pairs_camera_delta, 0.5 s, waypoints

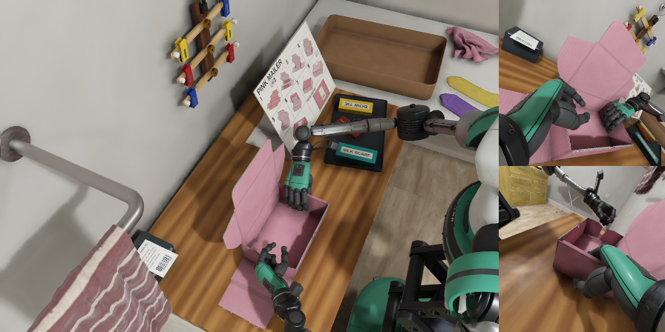R 182 120 1385, 20 83 52, -38 56 -74, 18, tips 18 32 122, 21 66 125, 4 65 124, -13 66 121, -29 71 109. L 79 227 1197, 35 -57 74, 93 29 -22, 6, tips 15 -32 125, 15 -62 126, 6 -44 74, -10 -40 66, -21 -39 60. Base. Camera 1195, -4 -62 -79

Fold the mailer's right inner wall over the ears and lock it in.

R: position x=+8 y=+5 z=+5 rotation rx=-2.0 ry=+3.8 rz=-2.5 grip=-4 thumb thumb_x=+0 thumb_y=+2 thumb_z=+1 index index_x=+0 index_y=-3 index_z=+0 middle middle_x=+0 middle_y=-2 middle_z=+0 ring ring_x=+0 ring_y=-2 ring_z=+0 little little_x=+3 little_y=-4 little_z=+0 | L: position x=+0 y=-1 z=-1 rotation rx=+0.0 ry=+0.0 rz=+0.1 grip=+1 thumb thumb_x=+1 thumb_y=+0 thumb_z=+0 index index_x=+0 index_y=+0 index_z=+0 middle middle_x=+0 middle_y=+0 middle_z=+0 ring ring_x=+0 ring_y=+0 ring_z=+0 little little_x=+0 little_y=+0 little_z=+0 | base forward=+0 left=+0 turn_left=+0.0
